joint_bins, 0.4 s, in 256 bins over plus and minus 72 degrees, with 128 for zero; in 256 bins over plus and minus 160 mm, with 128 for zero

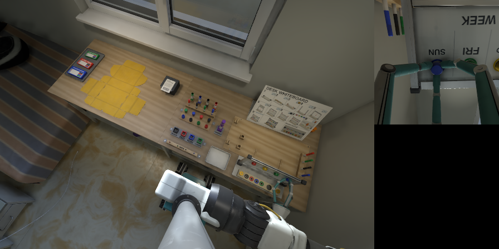R joints 23 87 -114 100 -88 -92 108, 311 -490 174, 100 -3 0, 2 87 50, 19, tips 0 -16 198, 14 7 199, -14 8 199. Torso joints 423. Base. Camera 31 11 1176, 33 16 -93, 42 -91 -1

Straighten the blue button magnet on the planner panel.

128 126 128 126 129 128 128 6 128 128 128 128 128 127 128 128 128 128 128 128 128
